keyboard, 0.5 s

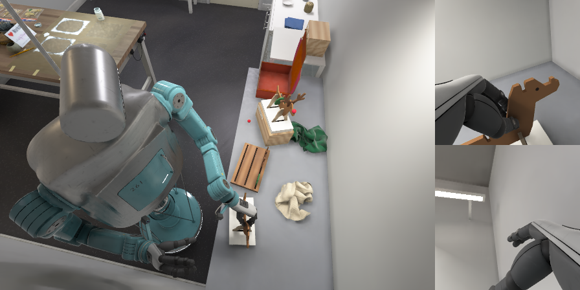R -66 680 49, 99 -4 15, 6 -80 -59, 96, tips 15 -12 123, 21 106 124, 4 106 125. L 129 939 171, 6 91 -41, -100 6 1, 0, tips 15 -38 124, 22 -53 125, 3 -54 125. Base. Camera 1108, 1 86 50, 100 -1 0

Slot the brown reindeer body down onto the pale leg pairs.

L> r6 w18 i2 z5 thumb 0 22 8 index 2 -15 5 middle -1 -10 4
